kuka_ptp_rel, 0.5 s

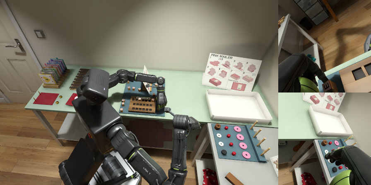R joints 32 84 9 125 87 -97 34, 360 -375 290, 0 0 -100, 100 0 0, 96, tips 15 -12 123, 21 106 124, 4 106 125, -13 107 122, -28 104 102. L joints 83 9 -91 55 122 -78 -84, 497 -32 56, 0 0 -100, 57 82 0, 5, tips 15 -32 124, 15 -62 125, 7 -43 71, -10 -41 63, -21 -39 56. Torso joints 347. Base. Camera -138 -607 1107, 42 55 -72, 78 -62 -2

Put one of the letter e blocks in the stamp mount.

R: PTP_REL {A1 0.08, A2 0.08, A3 -0.12, A4 -0.05, A5 0.04, A6 0.08, A7 -0.02}
L: PTP_REL {A1 3.65, A2 1.16, A3 -0.22, A4 5.50, A5 1.39, A6 -16.52, A7 -18.52}
L: GRIP(0.0)
L: SET_middle({middle_x 0.1, middle_y 0.0, middle_z -3.6})
L: SET_ring({ring_x 0.1, ring_y 0.0, ring_z -2.8})
L: SET_little({little_x 0.3, little_y -1.0, little_z -3.7})
